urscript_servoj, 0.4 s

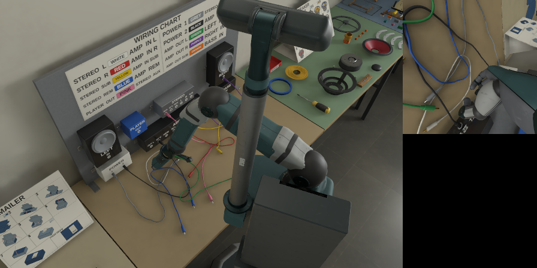R joints -80 64 95 -13 -84, 192 581 78, 66 28 -70, -71 53 -46, 14, tips 17 27 107, 17 68 107, 7 43 74. Torso joints 803. Base. Camera -579 94 1326, 60 23 -77, 36 -93 0
servoj([-1.4003, 1.1131, 1.6644, -0.2197, -1.4637])
rq_move(218)
set_thumb([0.017, 0.027, 0.107])
set_index([0.017, 0.068, 0.107])
set_middle([0.007, 0.043, 0.074])
set_torso([0.803])
set_base([0.000, 0.000, 0.0000])

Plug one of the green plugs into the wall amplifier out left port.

servoj([-1.3963, 1.0588, 1.7862, -0.3131, -1.0300])
rq_move(226)
set_thumb([0.017, 0.029, 0.106])
set_index([0.017, 0.065, 0.108])
set_middle([0.006, 0.043, 0.074])
set_base([0.000, 0.000, 0.0005])
